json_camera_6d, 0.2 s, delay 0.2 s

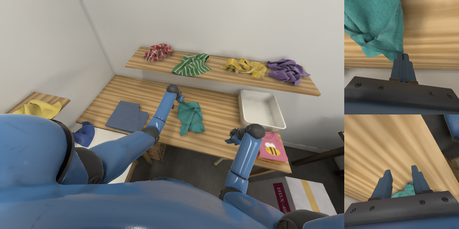R 375 158 758, -8 35 93, -70 65 -30, 43. L 59 -111 937, 25 18 95, -85 -43 30, 2. Base. Camera 1611, 0 -57 -82
{"right": {"position": [0.375, 0.158, 0.758], "rotation": [0.708, 0.678, -0.195, -0.702, 0.647, -0.299], "gripper": 0.043}, "left": {"position": [0.059, -0.111, 0.937], "rotation": [-0.464, 0.885, -0.042, -0.850, -0.432, 0.301], "gripper": 0.002}, "base": [0.000, 0.000, 0.000]}

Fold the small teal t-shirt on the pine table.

{"right": {"position": [0.375, 0.158, 0.758], "rotation": [0.708, 0.678, -0.195, -0.702, 0.647, -0.299], "gripper": 0.043}, "left": {"position": [0.026, -0.115, 0.966], "rotation": [-0.419, 0.907, -0.041, -0.878, -0.394, 0.271], "gripper": 0.003}, "base": [0.000, 0.000, 0.000]}
